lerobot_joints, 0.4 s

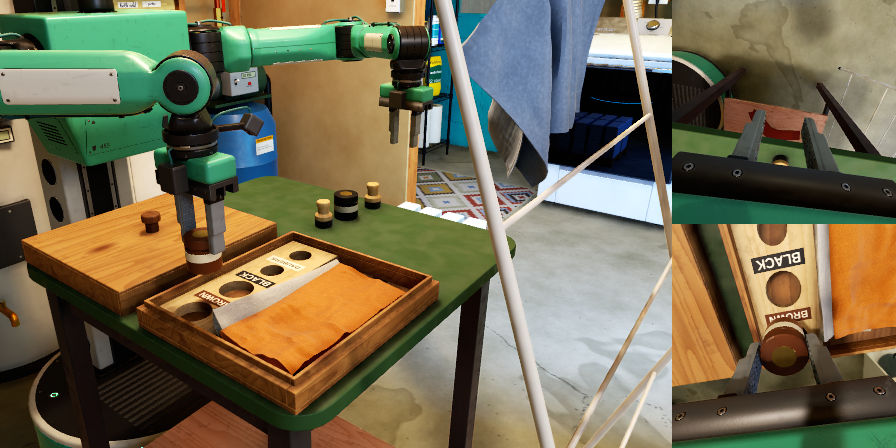R joints 99 41 -98 87 -83 88 -45, 661 -250 119, 0 0 -100, 100 0 0, 47. L joints 93 63 -89 100 92 -94 -52, 580 390 112, -1 0 -100, 100 1 -1, 40. Torso joints 546. Base. Camera 1243 -689 435, -58 72 -39, 78 62 -1
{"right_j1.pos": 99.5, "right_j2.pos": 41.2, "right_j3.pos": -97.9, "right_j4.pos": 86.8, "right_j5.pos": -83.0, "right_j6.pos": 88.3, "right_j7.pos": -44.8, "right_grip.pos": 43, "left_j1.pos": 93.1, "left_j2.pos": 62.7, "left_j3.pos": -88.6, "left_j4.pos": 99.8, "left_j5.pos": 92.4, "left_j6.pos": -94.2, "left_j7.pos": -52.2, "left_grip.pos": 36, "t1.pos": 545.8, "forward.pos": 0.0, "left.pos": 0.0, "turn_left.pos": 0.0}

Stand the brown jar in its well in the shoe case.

{"right_j1.pos": 96.4, "right_j2.pos": 44.1, "right_j3.pos": -98.7, "right_j4.pos": 85.7, "right_j5.pos": -85.4, "right_j6.pos": 85.8, "right_j7.pos": -48.7, "right_grip.pos": 34, "left_j1.pos": 93.1, "left_j2.pos": 62.7, "left_j3.pos": -88.5, "left_j4.pos": 99.8, "left_j5.pos": 92.3, "left_j6.pos": -94.2, "left_j7.pos": -52.2, "left_grip.pos": 36, "t1.pos": 545.9, "forward.pos": 0.1, "left.pos": 0.1, "turn_left.pos": 0.0}
